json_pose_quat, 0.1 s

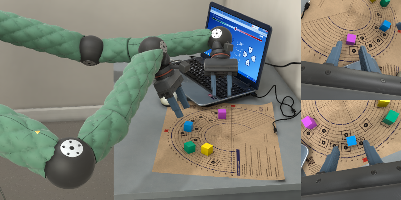R 860 -60 72, 42 -20 -89, -43 -90 0, 54. L 1008 48 65, -8 -75 -66, -99 11 0, 39. Camera 682 -1348 788, 5 88 -47, 100 -7 -2
{"right": {"position": [0.860, -0.060, 0.072], "rotation": [0.053, 0.947, -0.214, 0.232], "gripper": 0.054}, "left": {"position": [1.008, 0.048, 0.065], "rotation": [0.309, 0.607, -0.678, 0.276], "gripper": 0.039}}

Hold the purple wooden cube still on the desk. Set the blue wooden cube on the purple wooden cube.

{"right": {"position": [0.860, -0.060, 0.071]}, "left": {"rotation": [0.308, 0.607, -0.678, 0.277]}}
